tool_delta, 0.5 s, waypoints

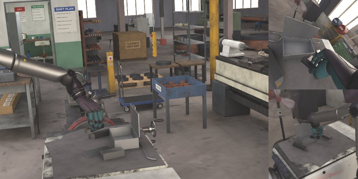R -196 495 1528, -1 100 0, 85 1 -52, 12, tips 16 34 124, 21 62 125, 4 61 125, -12 58 122, -28 58 109. Camera 1824, -1 22 98, 100 6 0

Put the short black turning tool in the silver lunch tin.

R574577521499500471488t500523490i499487496m500494497r501496499l500500500
